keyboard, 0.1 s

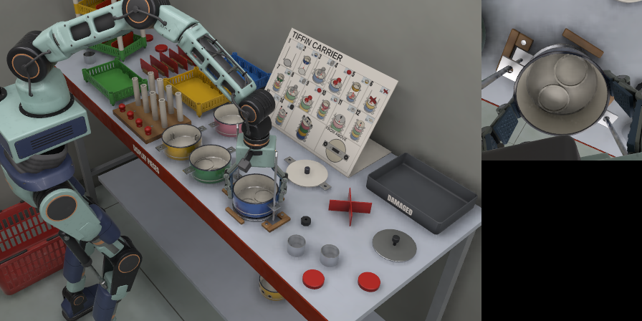R 37 971 1055, 0 100 1, 99 0 -11, 119. Base. Camera 1011, 0 63 78, 100 0 0

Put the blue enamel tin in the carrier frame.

> f2 x9
